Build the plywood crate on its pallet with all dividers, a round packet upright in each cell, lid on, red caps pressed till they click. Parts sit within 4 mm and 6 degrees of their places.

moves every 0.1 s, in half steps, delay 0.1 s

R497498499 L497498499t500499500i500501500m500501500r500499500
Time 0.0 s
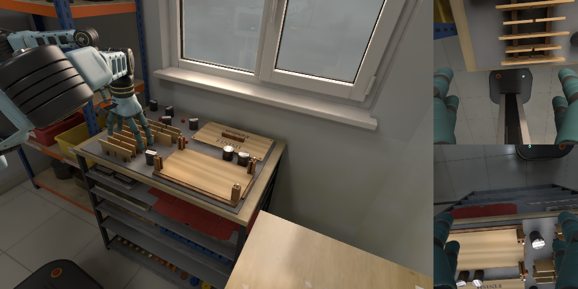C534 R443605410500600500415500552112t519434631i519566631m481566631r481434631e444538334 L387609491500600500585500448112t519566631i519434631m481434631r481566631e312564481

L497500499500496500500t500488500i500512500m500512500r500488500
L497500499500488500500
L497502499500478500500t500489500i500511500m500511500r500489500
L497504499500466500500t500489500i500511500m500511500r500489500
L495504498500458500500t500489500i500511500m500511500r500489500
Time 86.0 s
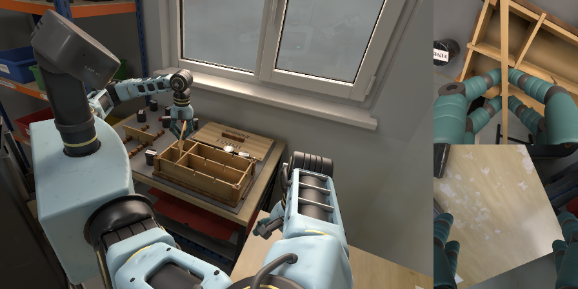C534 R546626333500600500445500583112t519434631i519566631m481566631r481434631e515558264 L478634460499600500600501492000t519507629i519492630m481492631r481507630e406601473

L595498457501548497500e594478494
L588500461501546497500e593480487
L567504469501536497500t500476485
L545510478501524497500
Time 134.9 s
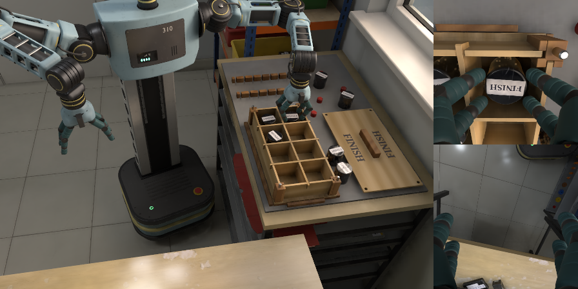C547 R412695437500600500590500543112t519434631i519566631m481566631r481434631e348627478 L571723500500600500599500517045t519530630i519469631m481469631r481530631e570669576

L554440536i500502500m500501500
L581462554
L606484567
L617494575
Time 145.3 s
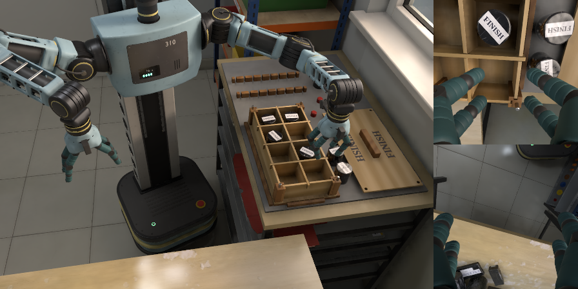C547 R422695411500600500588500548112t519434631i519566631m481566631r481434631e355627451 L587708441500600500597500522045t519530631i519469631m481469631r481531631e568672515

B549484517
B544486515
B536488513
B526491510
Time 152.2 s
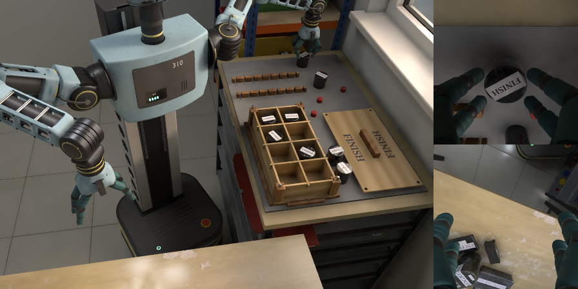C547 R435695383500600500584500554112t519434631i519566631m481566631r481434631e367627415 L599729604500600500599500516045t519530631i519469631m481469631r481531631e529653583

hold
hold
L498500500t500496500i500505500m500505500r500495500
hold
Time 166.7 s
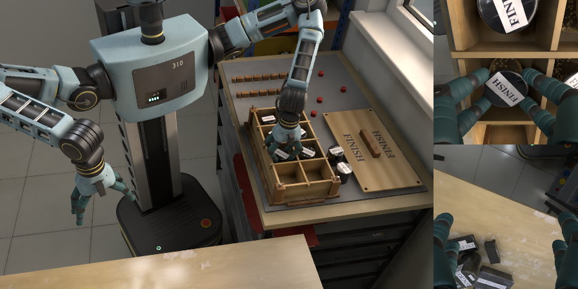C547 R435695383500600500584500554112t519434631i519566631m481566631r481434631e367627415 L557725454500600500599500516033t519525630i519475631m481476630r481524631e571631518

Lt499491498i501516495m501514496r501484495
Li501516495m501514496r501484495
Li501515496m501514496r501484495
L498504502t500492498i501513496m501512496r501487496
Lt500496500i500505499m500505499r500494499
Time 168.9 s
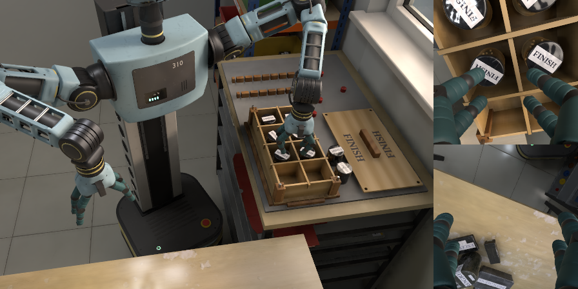C547 R435695383500600500584500554112t519434631i519566631m481566631r481434631e367627415 L565715452499600500599501489045t519530631i519469631m481470631r481530631e571633523

L551500493500548498500
L552500491500548500500
L552502491500548500500
L550502491500548500500
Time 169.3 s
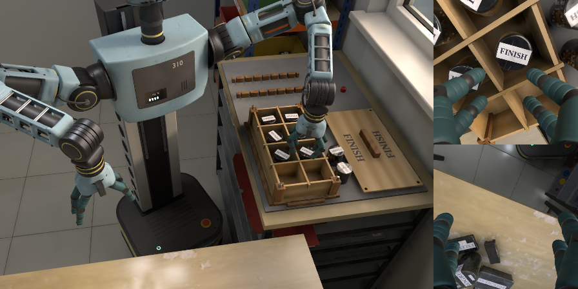C547 R435695383500600500584500554112t519434631i519566631m481566631r481434631e367627415 L574716450499600500593501462045t519530631i519470631m481470631r481530631e572635523

L550502491498548498500
L549500493498548498500
L551500493498548498500
L551500493500548498500
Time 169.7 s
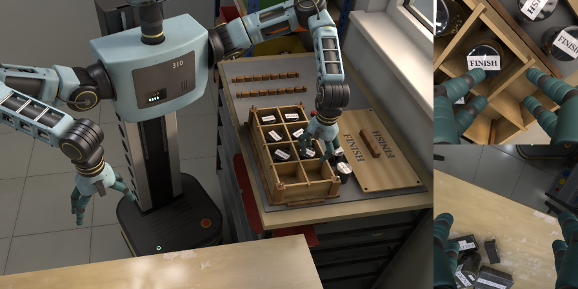C547 R435695383500600500584500554112t519434631i519566631m481566631r481434631e367627416 L582716449500600500579500438045t519530631i519470631m481470631r481530631e573637521

L552500491500548500500
L550500491500548500500
L550502491498548500500
L550502491498548498500
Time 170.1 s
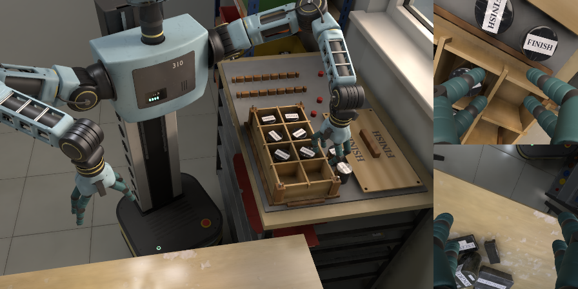C547 R435695383500600500584500554112t519434631i519566631m481566631r481434631e367627416 L592716447499600500556501417045t519530631i519470631m481470631r481530631e574639518

L551500493498548498500
L549500493500548498500e505516478
L548502493500546498500e505518477
L546506492500542500500
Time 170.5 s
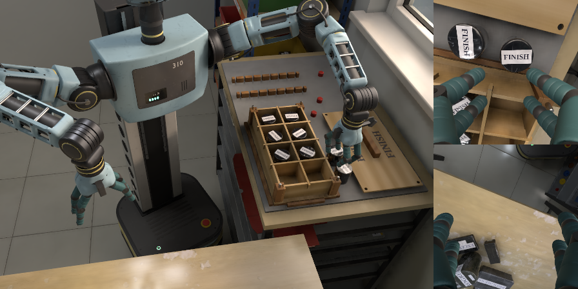C547 R435695383500600500584500554112t519434631i519566631m481566631r481434631e367627416 L600717445500600500534500406045t519530631i519470631m481470631r481530631e575640515

L535520495498532500500
L521538497498520500500e499506476
L508538499
L502524500500504498500
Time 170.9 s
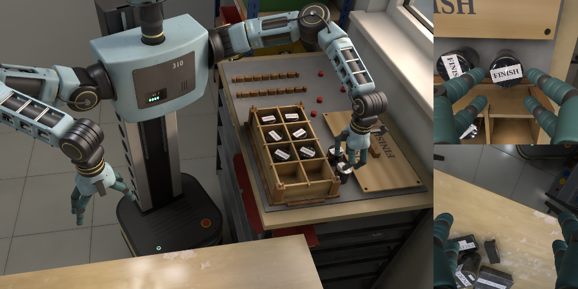C547 R435695383500600500584500554112t519434631i519566631m481566631r481434631e367627416 L605721444499600500517500401045t519530631i519470631m481470631r481530631e575643511

hold
hold
hold
L500506502
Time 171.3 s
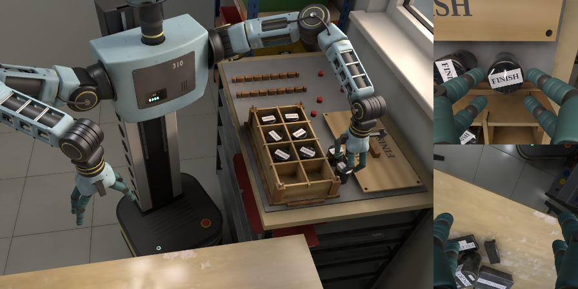C547 R435695383500600500584500554112t519434631i519566631m481566631r481434631e367627416 L606723444500600500516500401045t519530631i519470631m481470631r481530631e575643510

L500514502
L500524502
L500528502
L498528502
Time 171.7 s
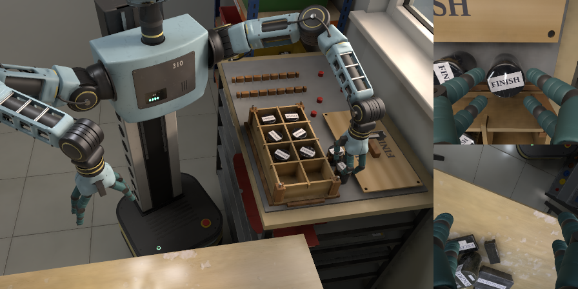C547 R435695383500600500584500554112t519434631i519566631m481566631r481434631e367627416 L606726444500600500516500401045t519530631i519470631m481470631r481530631e575644509

L498522502
L498514502
hold
hold
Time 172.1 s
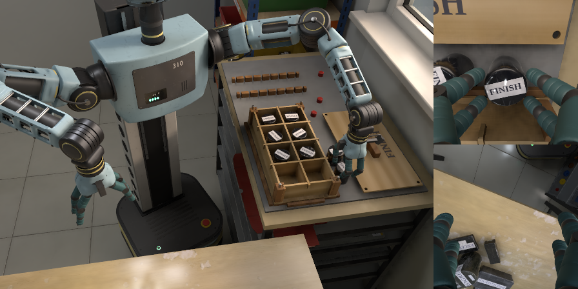C547 R435695383500600500584500554112t519434631i519566631m481566631r481434631e367627416 L606729444500600500516500401045t519530631i519470631m481470631r481530631e576645508

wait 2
Lt500495500i500505500m500505500r500495500
L500500502
Lt500494500i500505500
L500498502t500499500i500501500m500505500r500496500
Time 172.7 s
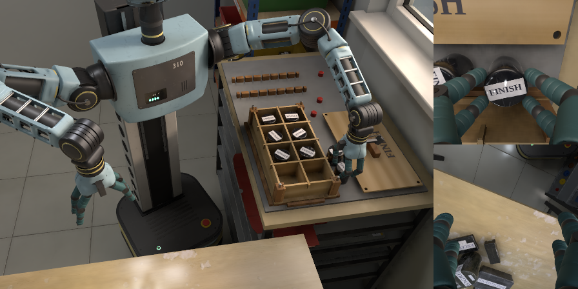C547 R435695383500600500584500554112t519434631i519566631m481566631r481434631e367627416 L606730444500600500516500401039t519527631i519472631m481473631r481527631e576645508

L498496502t500498499i500502499m500501500r500499500
L498492502t500494498i500509498m500508498r500493498
L498480502t500490497i500515496m500513496r500487496
L498464502t500492498i500513497m500512497r500489497
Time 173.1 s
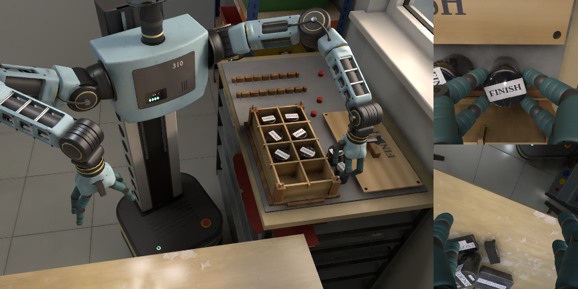C547 R435695383500600500584500554112t519434631i519566631m481566631r481434631e367627416 L606729444500600500516500401036t519525631i519474631m481474631r481525631e576645508

L498436502
L492410501
L473394494t500491498i500513497m500512497r500488497
L449392489t500490498i500515496m500514496r500487497
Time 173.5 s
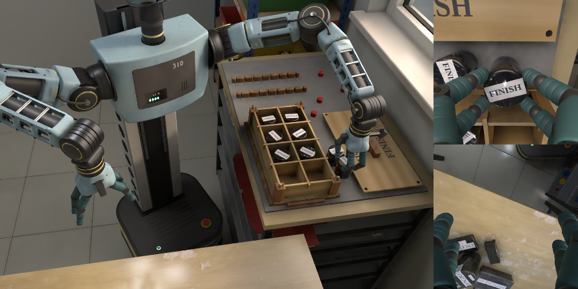C547 R435695383500600500584500554112t519434631i519566631m481566631r481434631e367627416 L606721444500600500516500401034t519525631i519474631m481475631r481524630e575642510

L420404481t500489497i500516495m500516495r500485496e484460512
L398420476i500517495
L381446471
L371468470
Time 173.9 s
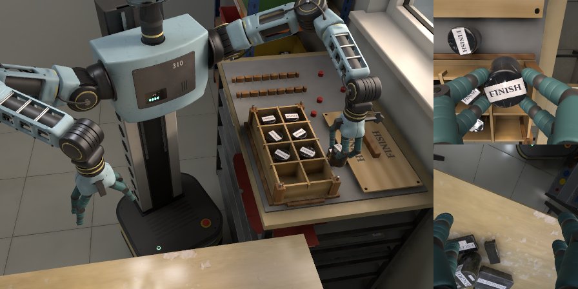C547 R435695383500600500584500554112t519434631i519566631m481566631r481434631e367627416 L595704441501600500516500401034t519524631i519474631m481475630r481524630e572634513

L367486469
L367498469
L383520473
L404540478e491496462
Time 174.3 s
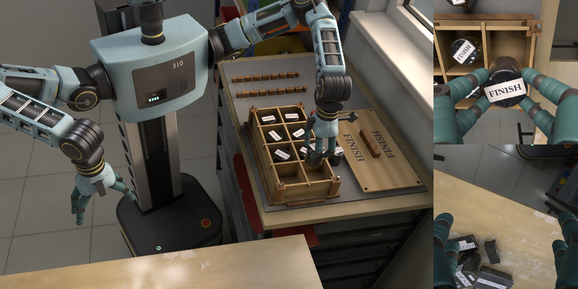C547 R435695383500600500584500554112t519434631i519566631m481566631r481434631e367627416 L571701435501600500516500401034t519524631i519474631m481475630r481524630e568627509

L437562487
L464578495
L486586500
L496586501
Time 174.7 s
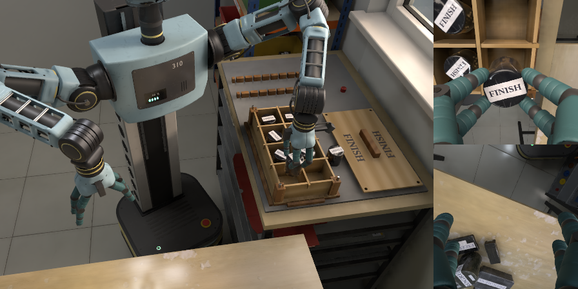C547 R435695383500600500584500554112t519434631i519566631m481566631r481434631e367627416 L561709433501600501516501401034t519524631i519475631m481475630r481524630e568628505

L498574502
L498560502
L498542502
L499528504
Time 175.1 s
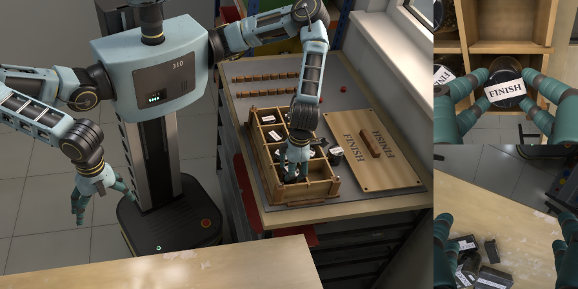C547 R435695383500600500584500554112t519434631i519566631m481566631r481434631e367627416 L560722433500600501516501401034t519524631i519474631m481475630r481524630e569632500

Lt499492498i501514496m501513497r501488497
L500506502t499493499i501511497m501511498r501491498
L500502502
Lt500492498i501513497m501513497r501489497
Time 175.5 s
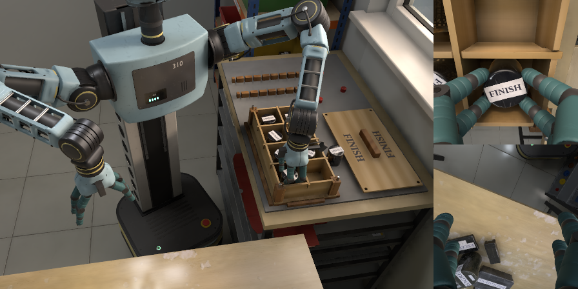C547 R435695383500600500584500554112t519434631i519566631m481566631r481434631e367627416 L560726433500600500516500401034t519525631i519474631m481475631r481524631e569633499

Lt500491497i501515496m501514496r501487496
Lt500489497i501516495m501516495r501485495
Lt500495499i500508498m500508498r500493498
L500504502t500500501i500499500m500499500r500501500
Lt500503500i500498500m500498500r500503500
L500502502t500505500i500495500m500496500r500504500
Lm500495500r500504500
L500500502
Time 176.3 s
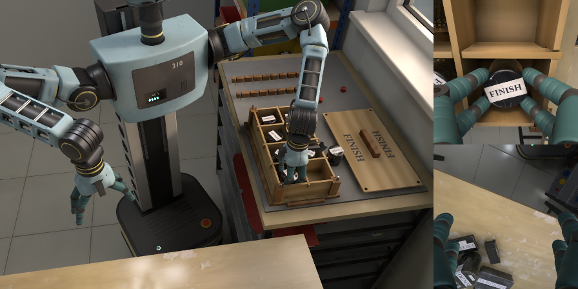C547 R435695383500600500584500554112t519434631i519566631m481566631r481434631e367627416 L560726433500600500516500401035t519525631i519474631m481475630r481525630e569633499

L500500502t499505500i500494500m500495500r500504500
L500500502t499506501m500494501r500505501
L500492502i500494501m500494501
L500478502t500506501i500494501m500494501r500505501
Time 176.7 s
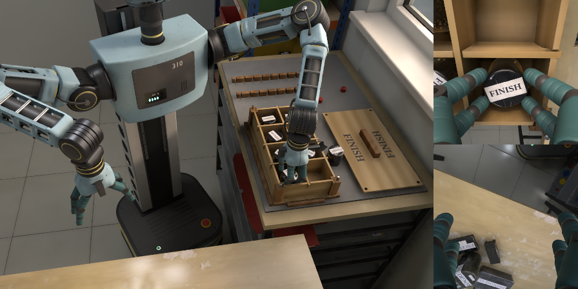C547 R435695383500600500584500554112t519434631i519566631m481566631r481434631e367627416 L560725433500600500516500401039t519527631i519472630m481472630r481527630e569633499

L503460505i500493501m500494501
L511442510t500505500
L529444522t500501500i500501500m500501500r500499500e508494544
L553462542t500498500i500503500r500499500
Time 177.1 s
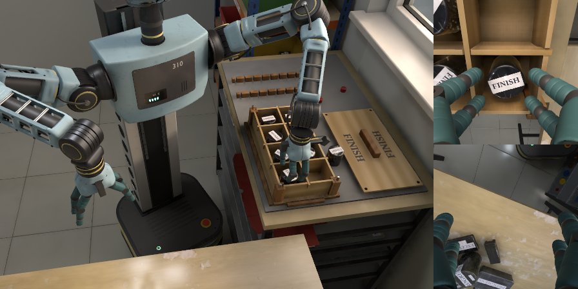C547 R435695383500600500584500554112t519434631i519566631m481566631r481434631e367627416 L562717434500600500516500401051t519533631i519466631m481467631r481531631e569631504

L577484557
L595496570
L602502575
L606504578
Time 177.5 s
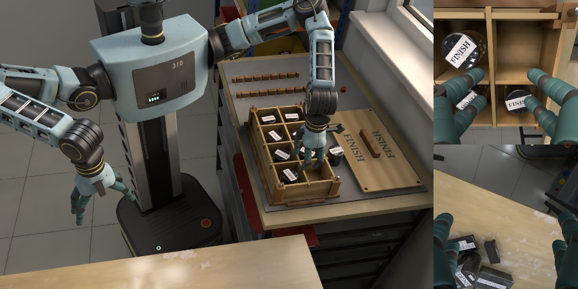C547 R435695383500600500584500554112t519434631i519566631m481566631r481434631e367627416 L577716444500600500516500401046t519531631i519469631m481469631r481531631e572634516

L606504578
L606504578
L601506575e509540552
L590508565
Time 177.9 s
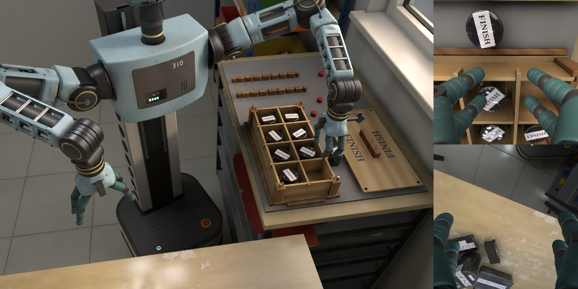C547 R435695383500600500584500554112t519434631i519566631m481566631r481434631e367627416 L592716455499600500516500401046t519531631i519469631m481469631r481531631e574638525

L567518552
L542534532
L520538517
L507528507
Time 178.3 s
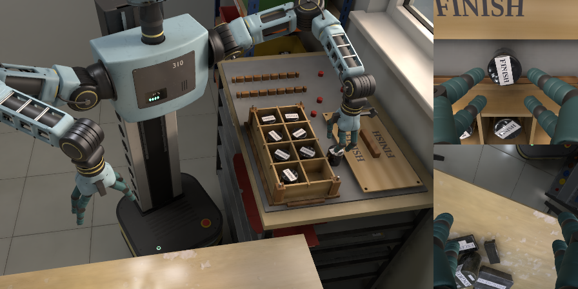C547 R435695383500600500584500554112t519434631i519566631m481566631r481434631e367627415 L603720462500600500516500401046t519531631i519469631m481469631r481531631e575644531

hold
hold
hold
hold
L498506500
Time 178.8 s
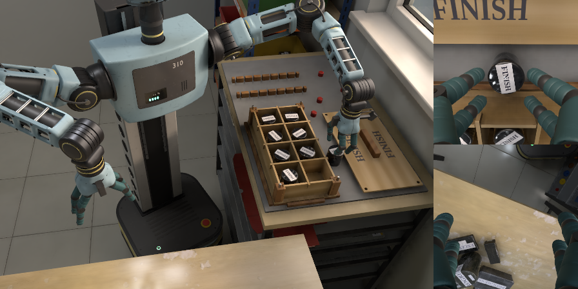C547 R435695383500600500584500554112t519434631i519566631m481566631r481434631e367627415 L604723463500600500516500401046t519531631i519469631m481469631r481531631e575645530

L498516500
L498524500
L498530502
L500528502
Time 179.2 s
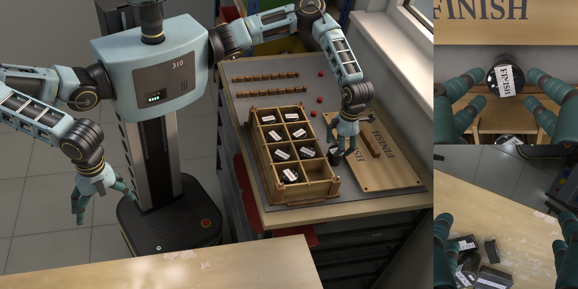C547 R435695383500600500584500554112t519434631i519566631m481566631r481434631e367627415 L604725463500600500516500401046t519531631i519469631m481469631r481531631e575645529

L500524502
hold
L498506502
hold
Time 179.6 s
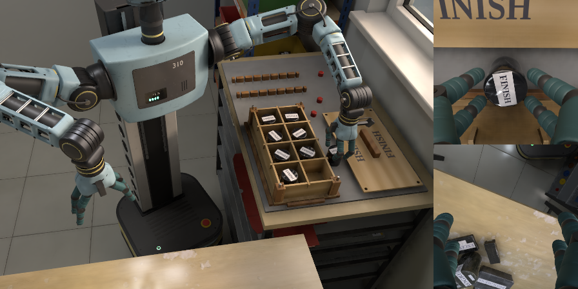C547 R435695383500600500584500554112t519434631i519566631m481566631r481434631e367627416 L604729463500600500516500401046t519531631i519469631m481469631r481531631e576646528

hold
hold
Lt500495500i500505500m500505500r500495500
L498500500
Lt500494500i500505500m500505500r500495500
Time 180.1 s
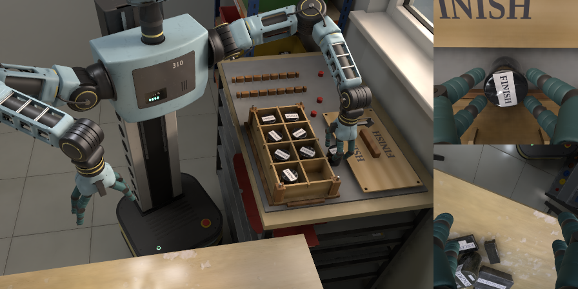C547 R435695383500600500584500554112t519434631i519566631m481566631r481434631e367627415 L604730463500600500516500401040t519528631i519472631m481472631r481528631e576646528

L498498502t500494500i500505500m500505500r500495500
L500496502t500498500i500502500m500502500r500498500
L500492502t500495498i500509498m500509498r500492498
L498482502t500491497i500515496m500515496r500486496
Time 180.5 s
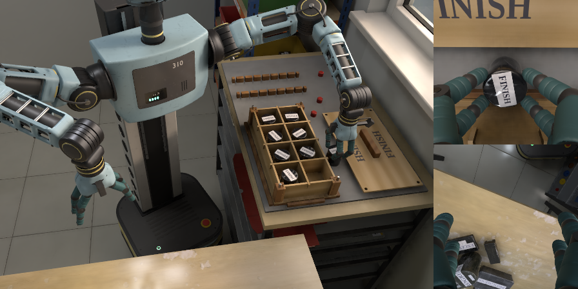C547 R435695383500600500584500554112t519434631i519566631m481566631r481434631e367627415 L604729463500600500516500401037t519526632i519473632m481473632r481526631e576646528

L498464502t500489496i500518494m500518494r500483494
L496438499r500484495
L495414495
L481400479i500516495m500516495
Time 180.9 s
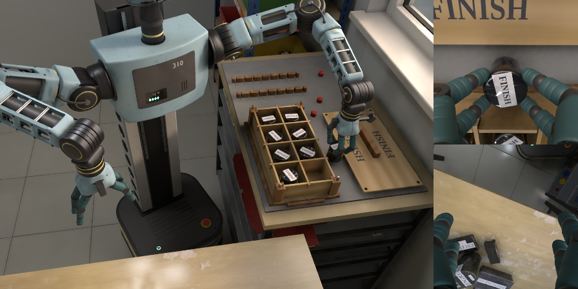C547 R435695383500600500584500554112t519434631i519566631m481566631r481434631e367627416 L604723463500600500516500401033t519524630i519475631m481475631r481524631e575645529

L465396461
L446408440500500500500e489456462
L432426422e490456444
L424454410
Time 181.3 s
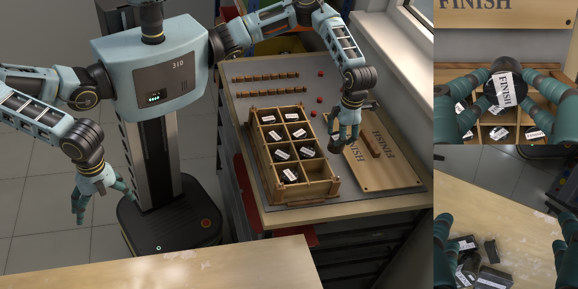C547 R435695383500600500584500554112t519434631i519566631m481566631r481434631e367627416 L596705454501600500516500401033t519524630i519475631m481475631r481524631e573637526

L420478406
L427506415
L439530431
L462554456
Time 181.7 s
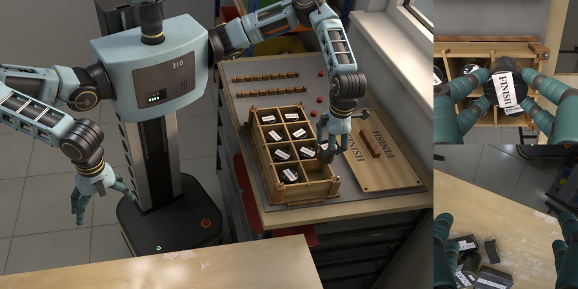C547 R435695383500600500584500554112t519434631i519566631m481566631r481434631e367627416 L586704441501600501516501401033t519524630i519475631m481475631r481524631e571632515

L479572477
L493582493
L498584500
L500572502
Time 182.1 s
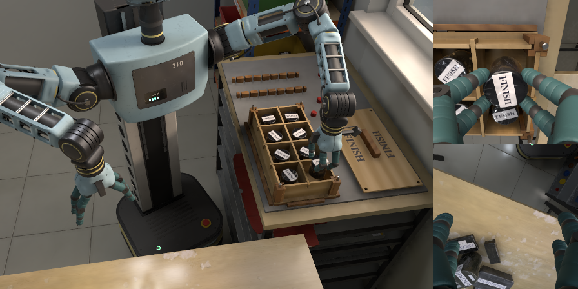C547 R435695383500600500584500554112t519434631i519566631m481566631r481434631e367627416 L582715436500600501516501401033t519524630i519475631m481475631r481524631e571633508

L500556502
L499538504
L499526504
hold
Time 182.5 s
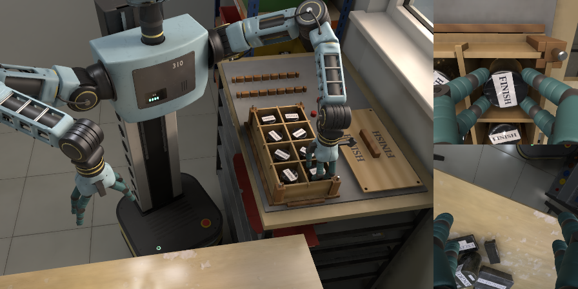C547 R435695383500600500584500554112t519434631i519566631m481566631r481434631e367627416 L582725436500600500516500401033t519524630i519475631m481475631r481524631e572636505

L500506502
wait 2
L500502502t499493499i500512497m500512497r500488497
L500504502t500498499i500504499m500504499r500496499
L500502502t500501500i500499500m500499500r500501500
Lt500503500i500497500m500497500r500503500
L500500502t500504500i500496500m500496500r500504500
L500500502m500496500
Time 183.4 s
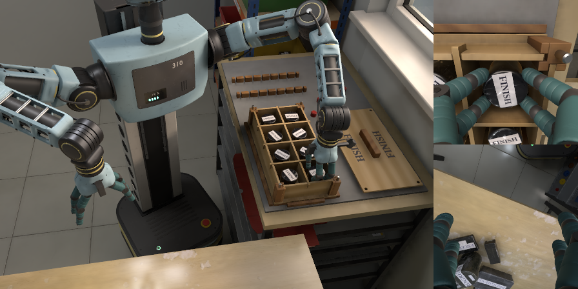C547 R435695383500600500584500554112t519434631i519566631m481566631r481434631e367627415 L582726436500600500516500401035t519525630i519474631m481474631r481525631e572637505

L500500502t500504500i500496500m500496500r500504500
L500496502i500496500m500496500r500504500
L500484502t500504500i500496500m500495500r500504500
L500466502i500496500r500504500
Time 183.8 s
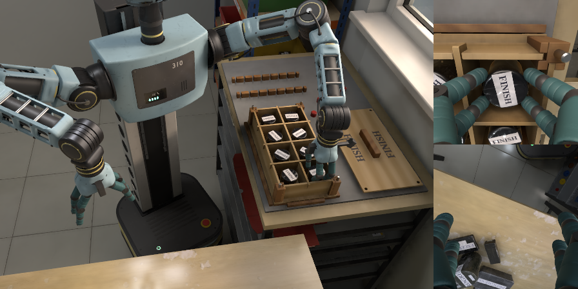C547 R435695383500600500584500554112t519434631i519566631m481566631r481434631e367627415 L582725436500600500516500401039t519527630i519472631m481472630r481527630e572637505

L505448507500494500500e499490518
L512440514500488500500i500500501m500500501r500501500
L527456524500476500500t499500501r500500501
L542476534500466500500
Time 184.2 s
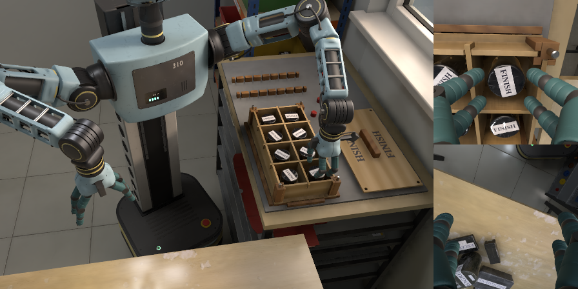C547 R435695383500600500584500554112t519434631i519566631m481566631r481434631e367627416 L583719437500600500519500402046t519530630i519469631m481469631r481530630e572635508

L551494540500458500500
L556502544500454500500
L556504544500452500500
L556506546500452500500
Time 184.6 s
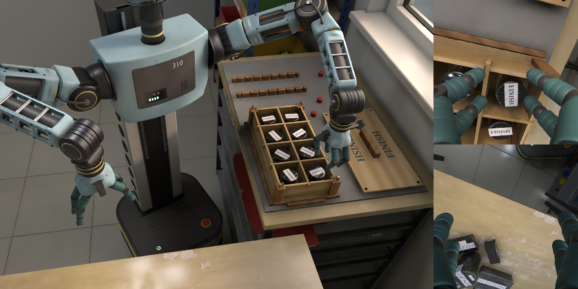C547 R435695383500600500584500554112t519434631i519566631m481566631r481434631e367627415 L591716443500600500539500408045t518530631i519470631m481469631r481530631e573635513

L556506546500452500500
L556506546500452498500
L556504544500452498500
L556506546502454498500
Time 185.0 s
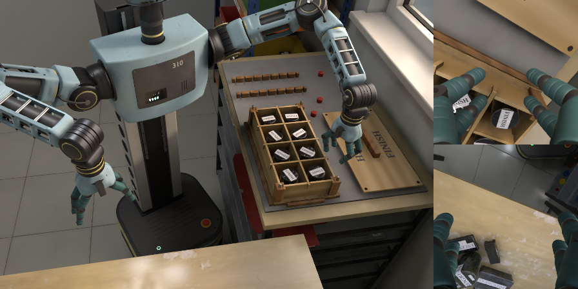C547 R435695383500600500584500554112t519434631i519566631m481566631r481434631e367627416 L600717450500600499563500423045t518530631i519470631m481469631r481530631e573637518

L556504544502454500500
L556504546500452500500
L556504546500452500500
L556506546500452498500e505516511
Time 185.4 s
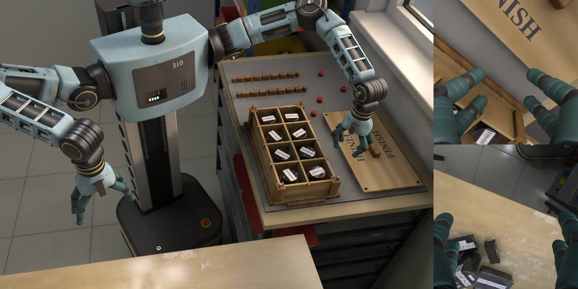C547 R435695383500600500584500554112t519434631i519566631m481566631r481434631e367627415 L611718458500600500584500446045t518530631i519470631m481470631r481530631e574639521

L556506544500452498500e505516507
L556506544500452498500e506516503
L556504544500452500500e504512499
L556504544500454500500e505514497
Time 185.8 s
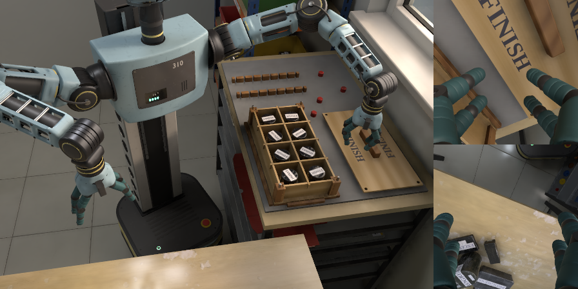C547 R435695383500600500584500554112t519434631i519566631m481566631r481434631e367627416 L621719465500600500596500471045t518530631i519470631m481470631r481530631e575641523

L556504544500454498500e507516493
L556504544502454498500
L554504544502454498500
L549506541500458500500
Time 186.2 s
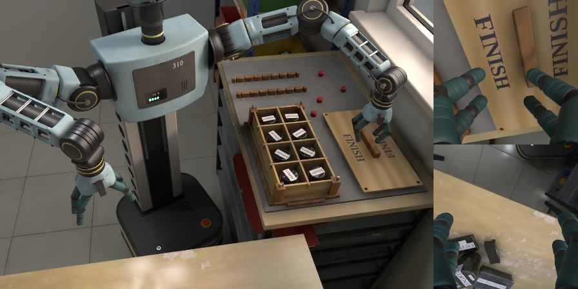C547 R435695383500600500584500554112t519434631i519566631m481566631r481434631e367627416 L630720472500600500600500494045t518530631i519470631m481470631r481530631e576643522

L536518531500468498500
L524530519500480498500
L511526510500490498500
hold
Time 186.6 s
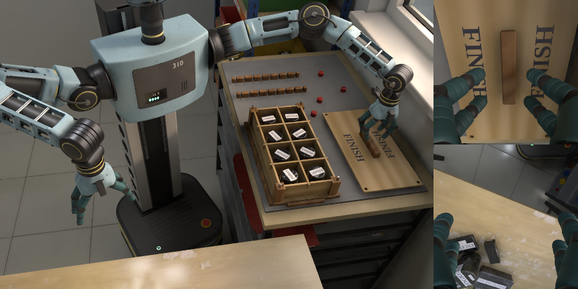C547 R435695383500600500584500554112t519434631i519566631m481566631r481434631e367627416 L637723477500600500599500514045t518530631i519470631m481470631r481530631e577646520

hold
hold
hold
L498508502t500495500i500505500m500505500r500495500
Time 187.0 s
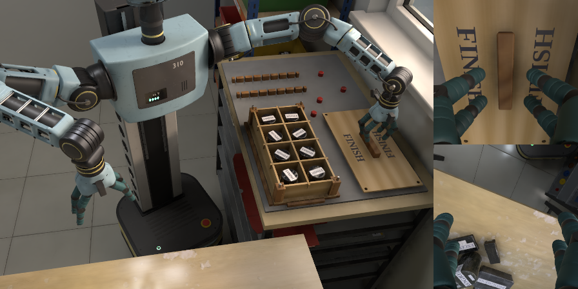C547 R435695383500600500584500554112t519434631i519566631m481566631r481434631e367627416 L637725477500600500599500516045t518530631i519470631m481470631r481530631e577647519

L498520502
L498532502t500499500i500502500m500502500r500498500
L498538500t500496499i500508498m500508498r500492498
L496538499t500499500i500502500m500502500r500498500
